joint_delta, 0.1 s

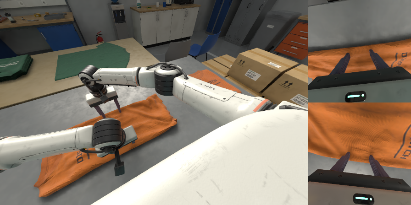R joints 78 -4 -87 48 -101 85 -129, 548 21 31, -1 -1 -100, -2 100 -1, 77. L joints 74 17 -97 120 -121 91 106, 340 17 32, 22 1 -98, -2 100 0, 79. Torso joints 361. Base. Head -28 50. Camera 138 -36 526, 57 -30 -76, -47 -88 0

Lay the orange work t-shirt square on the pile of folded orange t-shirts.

R498499499496499498498500 L498500499499498499500500 B500500500 E500500
